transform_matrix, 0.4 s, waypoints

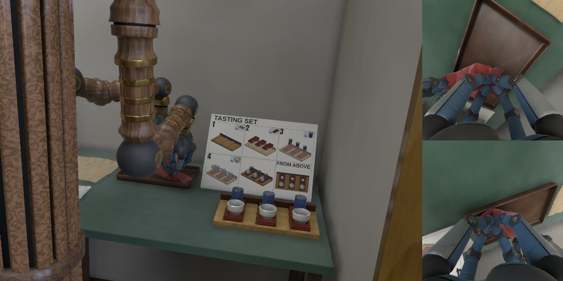R 607 -208 73, 29 21 -94, 82 46 35, 0, tips 0 -9 179, 13 3 179, -4 10 178, -14 -1 180. L 710 -125 81, -1 -1 -100, 29 96 -2, 7, tips 0 10 178, 11 -3 178, 0 -16 176, -13 -2 178. Base. Camera -776 -558 617, 95 14 -28, 17 -98 6
right matrix: -0.501 0.817 0.286 0.607 0.865 0.457 0.208 -0.208 0.039 0.352 -0.935 0.073; gripper: 0.000; thumb: 0.000 -0.009 0.179; index: 0.013 0.003 0.179; middle: -0.004 0.010 0.178; ring: -0.014 -0.001 0.180
left matrix: -0.956 0.294 -0.014 0.710 0.294 0.956 -0.014 -0.125 0.009 -0.018 -1.000 0.081; gripper: 0.007; thumb: 0.000 0.010 0.178; index: 0.011 -0.003 0.178; middle: 0.000 -0.016 0.176; ring: -0.013 -0.002 0.178
base: 0.000 0.000 0.000

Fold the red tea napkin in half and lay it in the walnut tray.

right matrix: -0.505 0.841 0.194 0.622 0.862 0.477 0.174 -0.208 0.054 0.255 -0.965 0.105; thumb: 0.000 0.019 0.159; index: -0.026 0.000 0.148; middle: 0.000 -0.027 0.148; ring: 0.030 0.000 0.147
left matrix: -0.990 0.126 -0.064 0.714 0.130 0.989 -0.073 -0.112 0.054 -0.080 -0.995 0.109; gripper: 0.000; thumb: 0.000 -0.015 0.160; index: -0.027 0.000 0.148; middle: 0.000 0.016 0.152; ring: 0.024 0.000 0.149
base: 0.000 0.000 0.001
